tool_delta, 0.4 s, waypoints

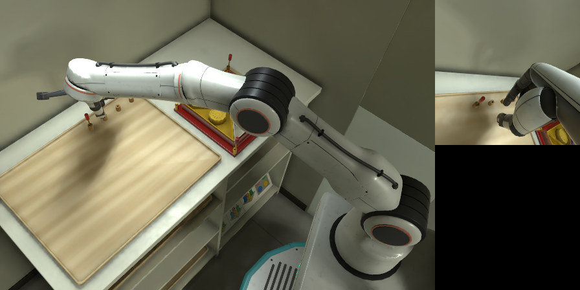R -297 917 784, 2 100 4, -15 -4 99, 7, tips 21 46 176, 22 87 178, 9 62 105, -14 57 94, -31 55 84. Base. Camera 1044, 4 81 58, 100 -4 0

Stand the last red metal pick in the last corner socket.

R552518514499501498501t500500500i500500500m500500500r500500501l500500500
